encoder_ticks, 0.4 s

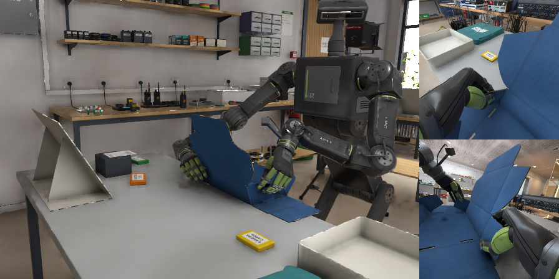R joints 47 20 -36 29 124 -73 -76, 569 -129 806, -12 73 -67, 59 60 55, 45, tips 19 23 123, 21 83 126, 4 84 125, -12 85 122, -28 87 109. L joints 26 19 -39 105 -10 -90 109, 545 143 848, 47 -31 -83, -50 -87 4, 0, tips 15 -40 124, 21 -52 125, 1 -50 125, -13 -49 123, -27 -49 110. Torso joints 421. Base. Camera 1286 893 1202, -57 -80 -20, -81 58 1
2582,2276,1644,2383,3454,1214,1182,45,19,23,123,21,83,126,4,84,125,-12,85,122,-28,87,109,2343,2260,1602,3241,1933,1028,3291,0,15,-40,124,21,-52,125,1,-50,125,-13,-49,123,-27,-49,110,421,0,0,2048

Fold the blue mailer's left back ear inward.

2581,2275,1642,2378,3450,1213,1179,58,15,12,125,21,83,125,4,84,125,-12,85,122,-28,87,109,2366,2182,1585,3185,1865,913,3333,0,15,-39,124,20,-53,125,2,-52,125,-14,-51,123,-27,-50,110,420,0,0,2048
